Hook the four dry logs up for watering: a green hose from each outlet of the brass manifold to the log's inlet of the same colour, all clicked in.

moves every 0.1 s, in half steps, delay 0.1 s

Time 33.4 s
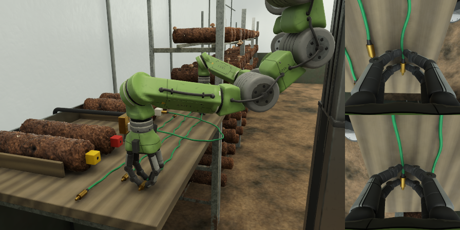C516 R539588587498600496406500533000t519494647i518510648m482512646r482489646e594542537 L478590420501600504594501465000t519508647i518491647m482490646r482513646e554533428

R492428475500472500500i500444442 L501466520500522500500
R486442466500464500500 L501478529500528500500
R482456459498462499500 L499484531500532500500r500446451
R481470453498462499500 L498490533500534498500
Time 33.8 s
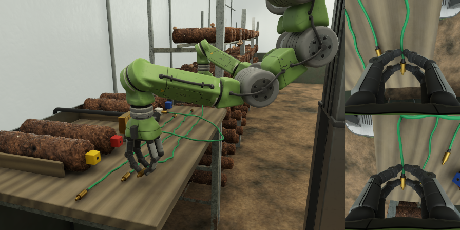C516 R537576583499600497401499517000t519494647i518510648m482512646r482489646e593537537 L478584424501600503588501453000t519508647i518491647m482490646r482513646e554531429

R482478449498462500500 L498492533501534498500
R481486445500462500500 L500494533502534500500
R480490443500462500500 L500496533500534502500
R478494443498462500500 L500496535500534502500i500555443
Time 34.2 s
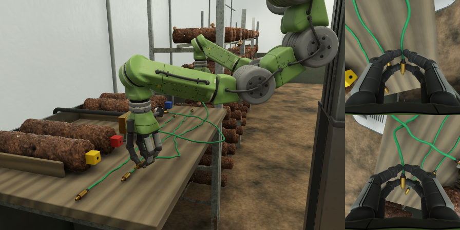C516 R533571572501600496401500489000t519494647i518510648m482512646r482489646e593533534 L478583431503600503574500433000t519508647i518491647m482490646r482513646e553530430

R478498443498462500500 L500498535500534500500
R477500446498462500500 L500500535500534500500
R477500446498462500500 L498500533500534500500
R475500444498462500500 L498500535502536500500
